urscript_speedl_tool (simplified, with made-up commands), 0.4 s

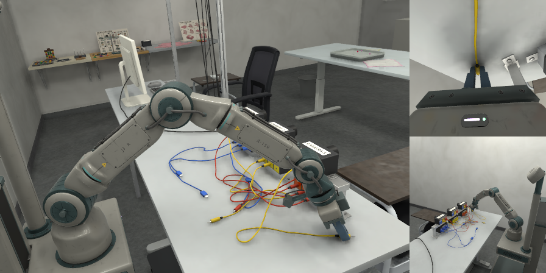R 310 594 660, 44 90 -8, 18 0 98, 10. Base. Camera 609, -4 40 92, 100 9 0

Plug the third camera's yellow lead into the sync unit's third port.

speedl(in_tool([-0.011, -0.001, -0.029, 0.00, 0.00, 0.00]), a=5)
rq_move(254)
set_base([0.000, 0.000, 0.000])
